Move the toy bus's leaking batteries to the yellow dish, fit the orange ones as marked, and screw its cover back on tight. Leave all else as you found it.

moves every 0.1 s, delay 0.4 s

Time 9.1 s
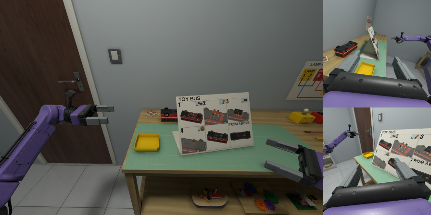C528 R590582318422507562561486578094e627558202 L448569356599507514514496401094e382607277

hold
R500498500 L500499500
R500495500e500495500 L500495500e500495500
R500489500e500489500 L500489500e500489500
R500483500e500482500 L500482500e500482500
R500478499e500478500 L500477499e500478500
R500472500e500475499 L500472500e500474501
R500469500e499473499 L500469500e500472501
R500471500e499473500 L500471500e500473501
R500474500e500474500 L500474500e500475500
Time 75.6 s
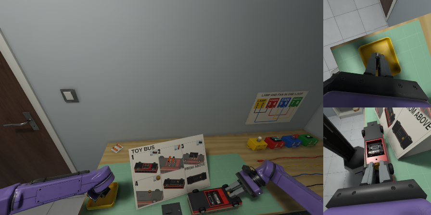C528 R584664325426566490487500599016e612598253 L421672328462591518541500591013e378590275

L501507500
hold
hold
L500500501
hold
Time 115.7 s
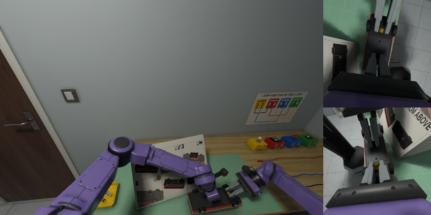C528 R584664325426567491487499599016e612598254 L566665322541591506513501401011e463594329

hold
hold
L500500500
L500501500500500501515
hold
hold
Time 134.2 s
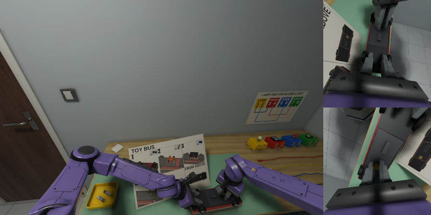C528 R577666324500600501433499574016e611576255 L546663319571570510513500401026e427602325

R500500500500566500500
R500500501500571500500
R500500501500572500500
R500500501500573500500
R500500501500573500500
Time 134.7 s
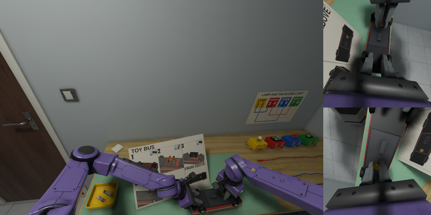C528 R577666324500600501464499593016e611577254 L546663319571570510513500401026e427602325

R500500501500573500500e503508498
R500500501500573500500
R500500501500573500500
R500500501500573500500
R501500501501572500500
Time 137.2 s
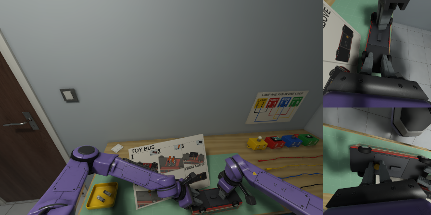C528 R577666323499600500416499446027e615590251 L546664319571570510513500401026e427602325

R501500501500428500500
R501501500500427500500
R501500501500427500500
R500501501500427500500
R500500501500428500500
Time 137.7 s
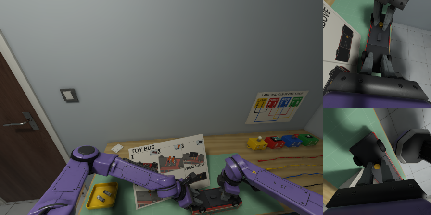C528 R577666323500600500497500400025e614586252 L546664319571570510513500401026e427602325

R500501500500428500500
R501500501500427500500
R501500501500427500500
R500500501500427500500
R500500501500428500500
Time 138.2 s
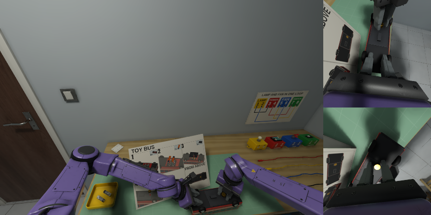C528 R577666324500600500589500454025e613582253 L546664319571570510513500401026e427602325

R500501500500428500500
R500501501500427500500
R501501501500427500500
R500500501500427500500
R500500501500427500500
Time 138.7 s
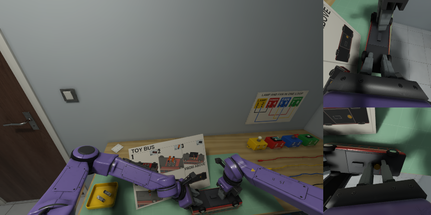C528 R577666324501600500580499560025e612579254 L546664319571570510513500401026e427602325

R500501500499427500500
R501501501499432500500
R501500501500453500500
R501500501500476500474
hold
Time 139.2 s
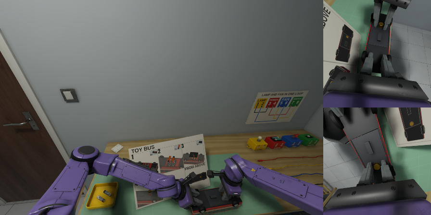C528 R577666324500600501469499595025e611577254 L546664319571570510513500401026e427602325

hold
hold
R500501500500505500500
R500501500500525500500
R500501500500549500500
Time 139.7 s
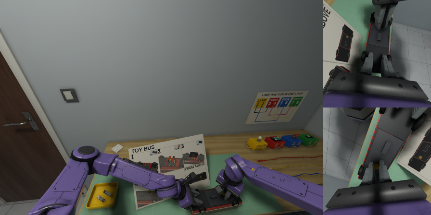C528 R577666324500600501433499574016e611576255 L546664319571570510513500401026e427602325

R500501500500566500500
R500501500500571500500
R500501500500572500500
R500501500500573500500
R500501500500573500500
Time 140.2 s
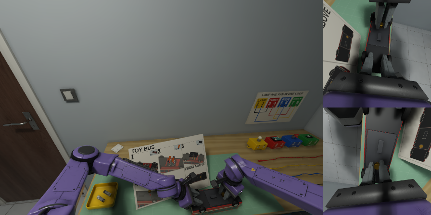C528 R577666324500600501475499597016e611577254 L546664319571570510513500401026e427602325

R500501500500573500500e503508498
R500501500500573500500
R500501500500573500500
R500501501500572500500
R501501501500572500500
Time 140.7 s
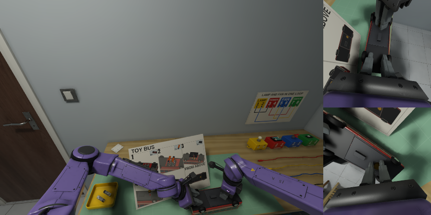C528 R577666324501600500576499565016e612579254 L546664319571570510513500401026e427602325

R501501501500573500500
R501501501500573500500
R501501501500573500500
R501501501500573500500
R501501501500573500500
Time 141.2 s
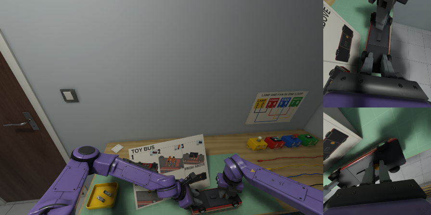C528 R577666324500600499592499460016e613583254 L546664319571570510513500401026e427603325

R500501501500573500500
R500501500500573500500
R500500500500573500500
R500500501500573500500e503513496
R500501501500569500500
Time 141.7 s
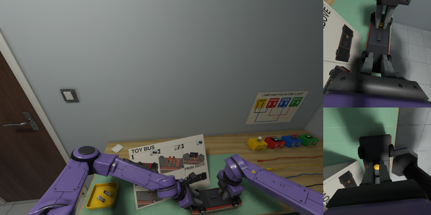C528 R578666324500600499504499400017e614586253 L546664319571570510513500401026e427603325

R500501501500549500500
hold
hold
hold
hold
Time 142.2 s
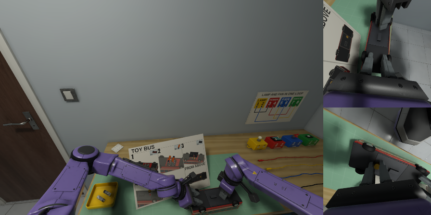C528 R577665324500600500414500449017e615590251 L546663319571570510514500401026e427602325

R500501501500510500500
R500501501500518500500
R500501501500517500500
hold
hold
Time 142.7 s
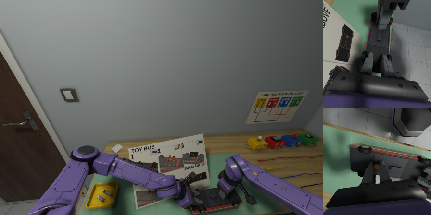C528 R577665324500600500412500453016e615590251 L546663319571570510514500401026e427602325

hold
R501501500499501500510
hold
hold
R500500501
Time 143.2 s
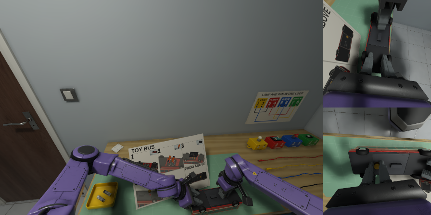C528 R577665324500600500406500467016e615591251 L546663319571570510513500401026e427602325

R500498501 L500504500
R500490501 L500496501
R503481499501497500500 L504488501499500503500
R514470493504483498500 L521481504498500511500
R527465484507467495534 L539481506497500520540
R538467479508454491500 L551487506497500526540
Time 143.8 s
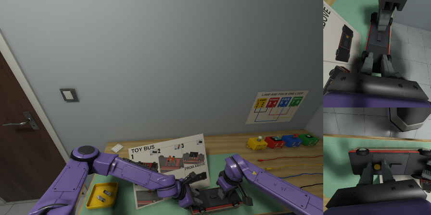C528 R577665324500600500405500467026e615590251 L546663319571570510514500401026e427602325

R543474477508449489500 L551494505497500525540
R542480477507447486500 L540498503498500517532
R539481478506446484500 L526499503499500509500
R539482478505447482500 L512499502
R540482477504449480500
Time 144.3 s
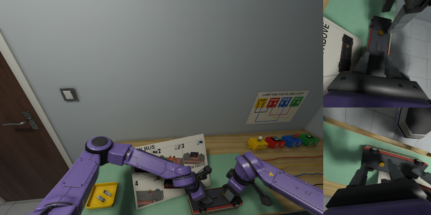C528 R588651317506599511432512427060e623581238 L561657321549587507514500401071e453590330

R541485476503454481500
R539486477501461483500
R532490481500475488500
R522492487500487493500
R512496493500495497500
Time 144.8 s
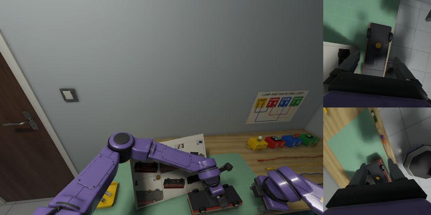C528 R605644308516595527502527404060e631576215 L568657322542591506514500401094e464588328

R505498497
L500500500
hold
hold
hold
